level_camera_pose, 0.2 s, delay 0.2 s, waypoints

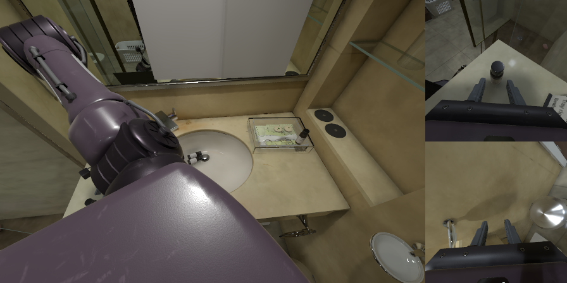R 347 608 -156, 80 57 18, -49 79 -36, 36. L -434 622 208, -52 72 -46, -67 0 75, 45. Base. Head 57 52. Camera 1495, 0 79 61, 100 0 0
R587652211580557518451579464036 L392655302448572454433500575045 B500500500 E500500

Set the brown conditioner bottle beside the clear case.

R587652211580558518451579464036 L388659299448572454433500575045
